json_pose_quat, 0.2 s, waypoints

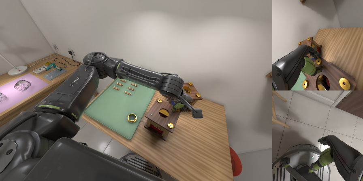R -63 -312 445, 37 52 -77, -37 -67 -64, 96, tips 15 -12 123, 21 106 124, 4 106 125, -13 107 122, -28 104 102. L 390 -99 1016, -1 0 -100, -71 70 1, 31, tips 15 -24 124, 24 -70 125, 6 -70 125, -10 -41 66, -21 -40 58. Base. Head 19 48. Camera 95 25 1424, 63 22 -74, 32 -95 0
{"right": {"position": [-0.063, -0.312, 0.445], "rotation": [0.320, -0.907, 0.248, -0.118], "gripper": 0.096, "thumb": [0.015, -0.012, 0.123], "index": [0.021, 0.106, 0.124], "middle": [0.004, 0.106, 0.125], "ring": [-0.013, 0.107, 0.122], "little": [-0.028, 0.104, 0.102]}, "left": {"position": [0.390, -0.099, 1.016], "rotation": [0.004, 0.387, -0.922, -0.003], "gripper": 0.031, "thumb": [0.015, -0.024, 0.124], "index": [0.024, -0.070, 0.125], "middle": [0.006, -0.070, 0.125], "ring": [-0.010, -0.041, 0.066], "little": [-0.021, -0.040, 0.058]}, "base": [0.000, 0.000, 0.000], "head": [0.329, 0.837]}

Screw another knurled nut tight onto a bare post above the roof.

{"left": {"position": [0.391, -0.101, 1.016], "rotation": [0.004, 0.566, -0.824, -0.002], "thumb": [0.015, -0.025, 0.124], "ring": [-0.010, -0.041, 0.065], "little": [-0.021, -0.039, 0.059]}}
